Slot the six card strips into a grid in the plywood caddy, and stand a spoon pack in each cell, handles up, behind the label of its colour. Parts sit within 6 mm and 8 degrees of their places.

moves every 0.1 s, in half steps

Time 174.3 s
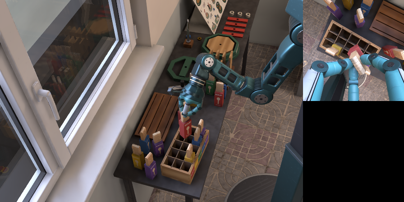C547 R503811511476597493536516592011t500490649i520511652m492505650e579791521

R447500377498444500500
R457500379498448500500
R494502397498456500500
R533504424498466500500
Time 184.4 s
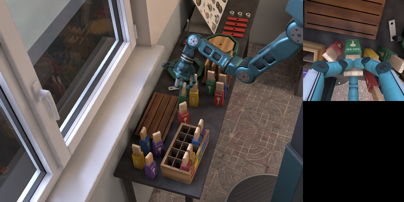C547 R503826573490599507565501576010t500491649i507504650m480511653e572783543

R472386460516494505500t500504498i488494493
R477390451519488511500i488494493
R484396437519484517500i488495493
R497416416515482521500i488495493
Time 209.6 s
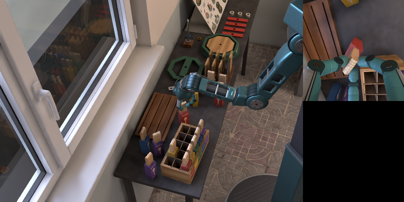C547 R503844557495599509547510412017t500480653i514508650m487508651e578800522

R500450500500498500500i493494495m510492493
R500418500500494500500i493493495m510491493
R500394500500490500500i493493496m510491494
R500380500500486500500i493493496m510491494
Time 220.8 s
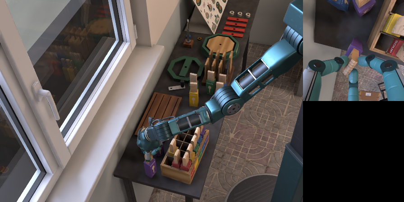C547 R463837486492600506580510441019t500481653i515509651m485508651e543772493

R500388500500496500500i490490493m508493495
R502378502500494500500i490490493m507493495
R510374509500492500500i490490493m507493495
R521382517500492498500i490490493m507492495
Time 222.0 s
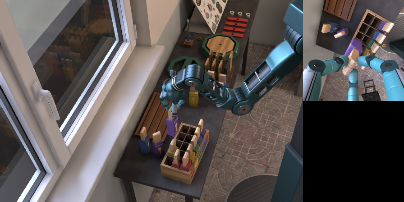C547 R493797512491599504588510453018t500481653i515509651m485508651e559790508

R597510582500494498500i492488493m505492496
R591522578500494498500i492488494m505492497
R567548558i492488494m504492497
R538570534502496496500i492488494m504492497
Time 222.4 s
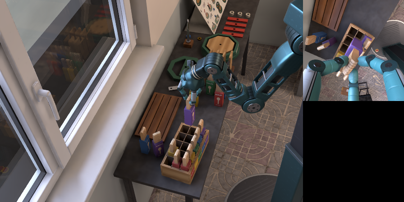C547 R511802527491600504589510456019t500481653i515509651m485509651e573799516

R515570513i492488494m504492497
R504554502i492487494m504492497
R500530498i493487494m504492497
Ri493487494m503492497
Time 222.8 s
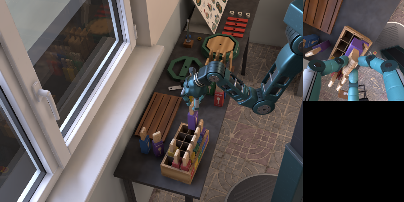C547 R513814528492600505590509458019t500481653i515509651m485509651e583802516

Ri493487494m503492497
Ri493487494m503492497
R500500500i493487494m503491497
Ri493487494m503491497
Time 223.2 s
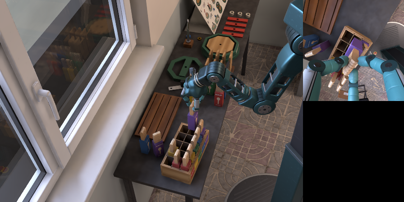C547 R513814528492600505590509458019t500481653i515509651m485509651e583802516

Ri493487494m503491497e510490501
Ri493488494m502491497e516482499
Ri493488494m502491497e518480499
Rt500517491i493488494m502491497
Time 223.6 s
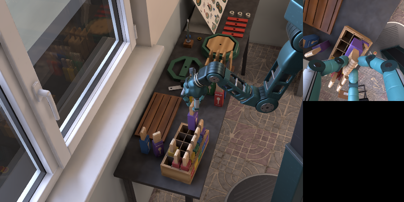C547 R513814528492600505590509458019t500481653i515509651m485509651e585799516

R500500500500500502500i493488494m502491497
Ri493488495m502491498
Ri493488495m502491498
Ri493488495m502491498
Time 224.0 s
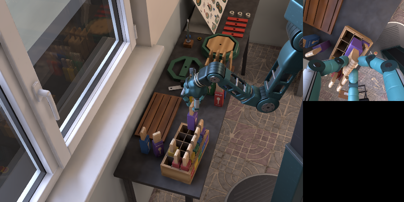C547 R513814528491600505590510458019t500481652i515509651m485509651e586799516

Ri493488494m502491497
R500500502498500500500i493488494m502491497
R500502504498498498500i493488494m502491497
R500508506498498498500i493488494m502491497
R500518504498498498500i493488495m502491498
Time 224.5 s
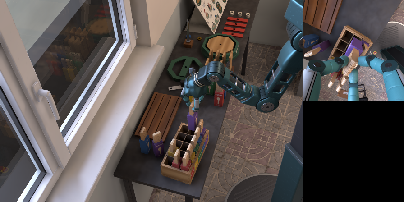C547 R513815529492600503591508458019t500482652i515509651m485509651e586799516

R500524502i493488495m502491498
R500526502i493488495m502491498
R500524500i493488494m502491497
R500518500i493488494m502491497
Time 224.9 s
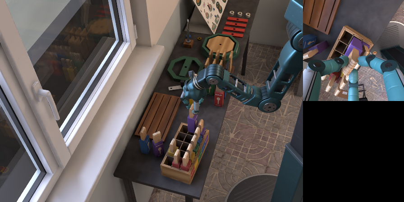C547 R513820529493600503591507459019t500482652i515509651m485509651e588800516

R500510500i493488494m502491497
R500504500i493488494m502491497
Ri493488494m502491497
Ri493488495m502491498
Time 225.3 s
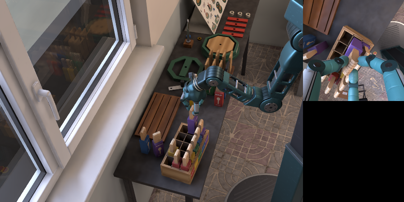C547 R513821529493600503591508459019t500482652i515509651m485509651e589800516

Ri493488495m502491498
R500500500i493488495m502491498
R500502502i493488494m502490497
R500504502i493488494m502490497
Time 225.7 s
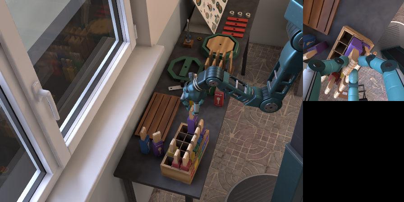C547 R513822530493600503591508459019t500482652i515509651m485509651e589800516

R500508502i493488494m502490497
R500510500i493488494m502491497
R500512500i493488494m502491497
R500508500i493488494m502490497
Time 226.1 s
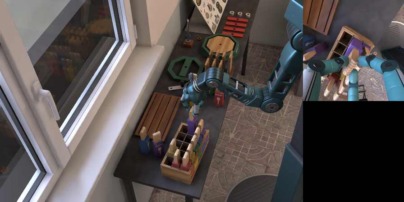C547 R513824530493600503591507459019t500482652i515509651m485509651e590800516

R500504500i493488495m502490498
Ri493488495m502490498
Ri493488494m502490497
Ri493488494m502490497
R500504500i493488494m502490497
R500516500i493488494m502490497
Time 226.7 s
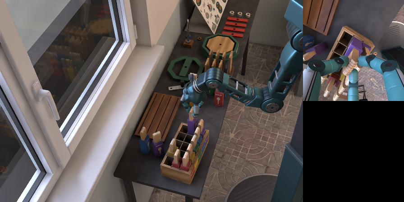C547 R513825530493600503591508459019t500482652i515509651m485509651e591800516

R502532500i493488494m502490497
R502546498i493488494m502490497
R502554498500500502500i493488494m502490497
R502558500i493488494m502490497
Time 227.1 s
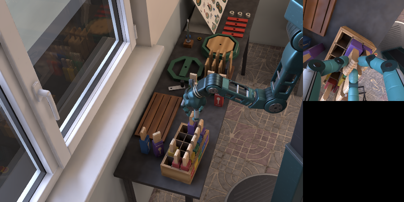C547 R513833529493600503591508459019t500482652i515509651m485509651e594801516

R502552500i493488495m502490497
R500536500i493488495m502490497
R500520498i493488495m502490497
Ri493488494m502490497
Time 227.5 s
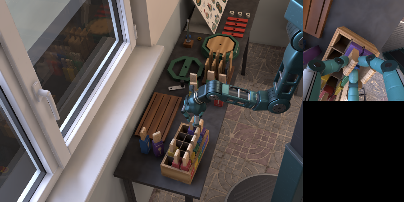C547 R513841529492600503591508459019t500482652i515509651m485509651e597801516

Ri493488494m502490497
Ri493488494m502490497
Ri493488494m502490497
Rt500510496i496494498m501495499
Rt500501500i500499500m500499500
Rt500499500i501500500m499500500
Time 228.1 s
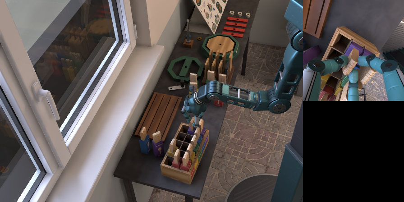C547 R513841529492600503591508459021t500480653i516509651m485509651e598801516

Rt500499500i501501500m498501500
Rt500499499i502501500m498501500
Rt500499499i503501500m497502500
Rt500492499i508505500m491505501
Rt500490500i509505501m490506501
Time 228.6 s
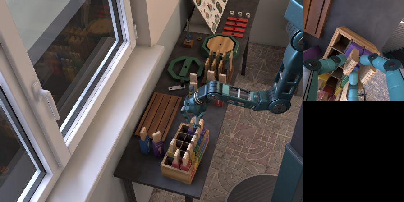C547 R513841529492600503591508459034t500473652i521512651m478512651e598801516

Rt500493500
hold
R500492500m497502501
R500478500
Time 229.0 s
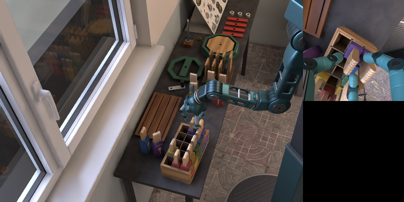C547 R513840529492600503591508459045t500469652i526515652m473516652e597801516

R500458506500504500500
R501432520498516498500m501499500
R503428548496530494500
R505452588494548492500
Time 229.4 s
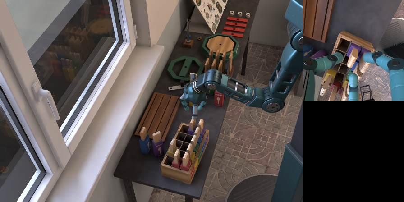C547 R514828536494600502584506446045t500469652i526515652m473516653e592800517

R507482619494560492500
R508496627494568492500
R509498625496574494500
R509500619500576494500
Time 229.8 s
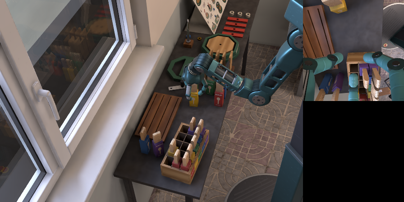C547 R515827562500600499547499412045t500469652i526515652m473516653e581797524

R509500617502576496500
R507500615506574496500
R507500621508574498500
R509502623510572499500
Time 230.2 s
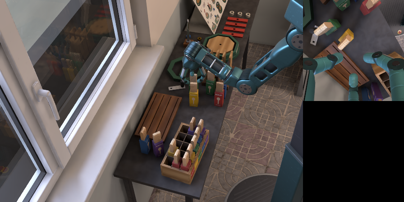C547 R517827586501600501496501400045t500469652i526515652m473516653e571791535

R509508619512564499500
R508522603512552499500
R506536572510538501500
R502546534508522500500
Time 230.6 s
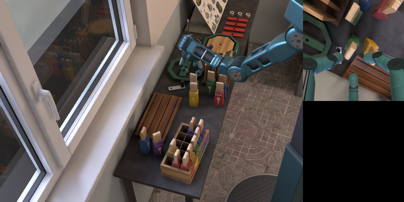C547 R519832605503600507462507408045t500469652i526515652m473516653e564783546

R500542508506510500500
R498524498504504500500
hold
hold
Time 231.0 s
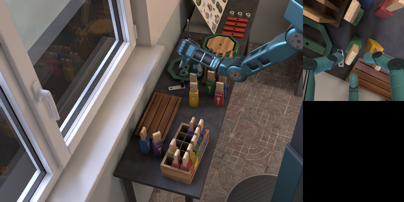C547 R519837605503600509459510409045t500469652i526515652m473516653e563783546

hold
R500510502t500505500i496498500m505497500
R500522502500498498500
R502530502t500505500i496498500m505497500
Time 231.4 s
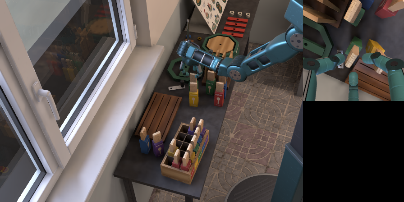C547 R519840606504600509460510409037t500473652i523513652m477513653e563783546

R500532500t500505500i496498500m505497500
R500526500t500505500i496498500m505497500
R500516500t500505500i496498500m505497500
Rt500505500i496498500m505497500
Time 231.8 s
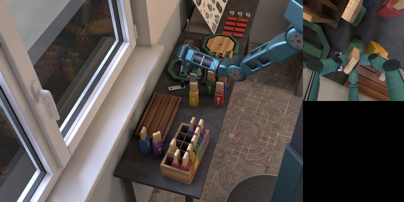C547 R519844606504599509460510409025t500479653i519511652m482510653e563782547

Rt500502500i496498500m505497500
Ri499500500m501499500
Rt500506497i494496497m507496496
Rt500512495i488493494m512493493
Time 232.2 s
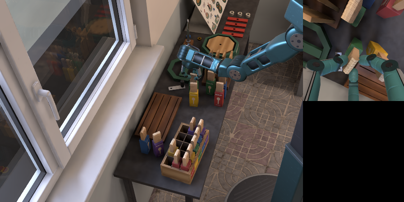C547 R519844606504600509460510409021t500480653i516509652m485509652e563782547

Rt500515493i485491491m516491490
Ri488493493m514492492
Rt500514494i491494495m511493494
Ri492494496m511493494
Ri492494496m510493494
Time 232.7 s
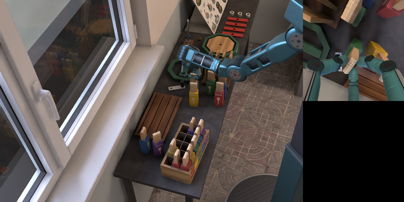C547 R519844606504600509460510409016t500480653i513507650m488507651e563782546

R500496500i492494495m510492493
R500476500500498500500t500515493i493494495m510492494
R500450500500496500500i493493495m509492494
R500418500500488500500i493493495m509491494
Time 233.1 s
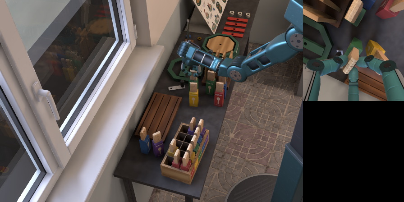C547 R519837606504600509462510408016t500480653i513507650m488507651e564783546

R500394500500480500500i493493496m509491494
R500380500500474500500i494493496m509491494
R500376496500468500500i494492496m508491494
R497380480498464498500i494492496m508490494
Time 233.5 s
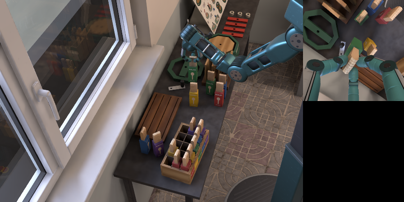C547 R519812605501599510482510402016t500480653i513507650m488507651e564783546

R493390455498460498500i494492496m508490494
R487420421500458500500i495492496m508490494
R484454393500456500500i495492496m507490495
R481480377498454498500i495492496m507489495
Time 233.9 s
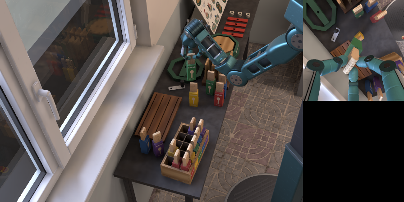C547 R516798588499599510512510401016t500480653i513507650m488507651e563784541

R480494375498452498500i495491496m507489494
R480502375498452500500t500516492i496491496m507489494
R482502375498452500500i496491496m506489494
R482502373498452500500i496491496m506489494
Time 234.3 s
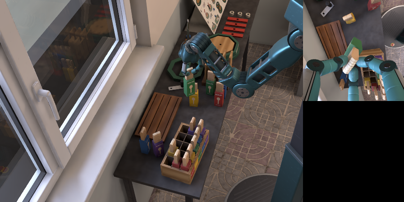C547 R512797562496599509545510411016t500480652i513507650m488507651e565789529

R480502373498452498500i496491496m506489494
R480502373498454498500i497491497m506489495
R480500375498456500500i497491497m506489495
R481502379498458500500i497491497m505489495
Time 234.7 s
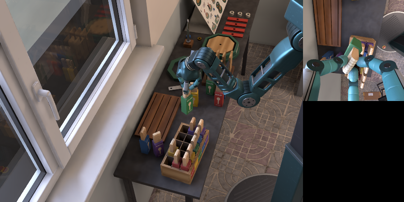C547 R507797535494600508571510431016t500480652i513507650m488507651e567792518

R481502381498462500500i497491497m505489495
R481510381498464500500i498491497m505489495
R481522385498468500500i498491497m505489495
R487548415498472500500i498491497m505489495
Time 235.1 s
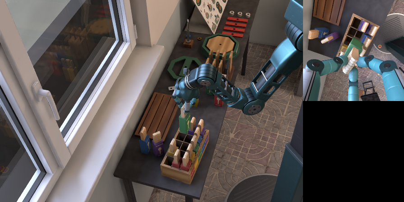C547 R504801511493600506586509451016t500480652i513507651m488507651e568792508

R493568453498480500500t500516492i498490497m505489495
R499570484498488500500i498490497m505489495
R500554498498494502500i498490497m505489495
R500530504i498490497m505489496
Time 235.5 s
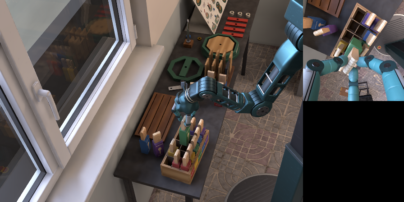C547 R503813507492600504590509458016t500480652i513507651m488507651e576796508

R500510502i498490497m505489496
Ri498490497m505489495
Ri498490497m505489495
R502500500500498500500i498490497m505489495
